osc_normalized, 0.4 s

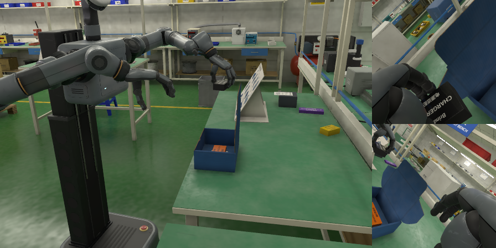R 446 -268 1129, 29 23 -93, 71 59 37, 78, tips 17 -1 123, 28 93 125, 6 94 124, -17 94 121. L 547 252 1062, 1 0 -100, -99 14 -1, 49, tips 17 -13 124, 26 -79 125, 6 -79 125, -15 -79 121. Base. Camera 862 -1178 1413, -31 88 -35, 95 32 -2

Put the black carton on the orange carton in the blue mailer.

[0.000, 0.000, 0.000, 0.000, 0.000, 0.000, -0.63, 0.000, 0.000, 0.000, 0.000, 0.000, 0.000, 0.000, 0.000, 0.000, 0.000, 0.000, 0.000, -0.012, -0.350, -0.353, 0.002, 0.005, -0.050, 0.28, 0.000, 0.000, 0.000, 0.000, 0.000, 0.000, 0.000, 0.000, 0.000, 0.000, 0.000, 0.000, 0.000, 0.000, 0.000]
